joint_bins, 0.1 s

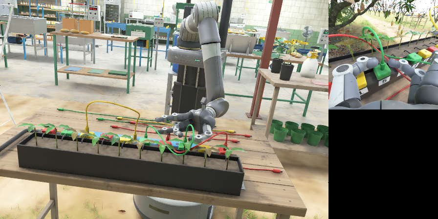R joints -26 70 12 97 68 -89 99, 741 253 131, 97 -15 -21, -16 -99 0, 24, tips 0 -25 157, 30 125 157, 0 23 160, -30 131 151. Torso joints 875. Base. Camera 1640 534 572, -87 -36 -34, -41 91 9

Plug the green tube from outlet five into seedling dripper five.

128 126 130 132 130 124 129 41 128 128 128 128 128 128 128 128 128 128 127 129 127 128 128 128
